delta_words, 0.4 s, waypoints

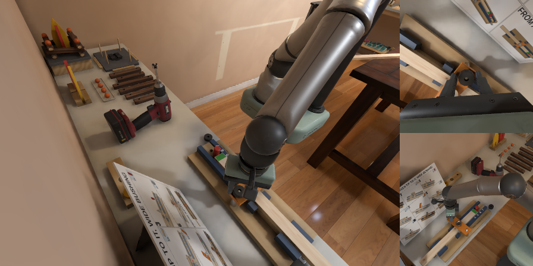R 149 493 268, 0 100 0, -98 0 20, 41. Base. Camera 588, 6 71 70, 100 -8 0

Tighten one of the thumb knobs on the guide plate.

R down 1 ccw 50 B500501500
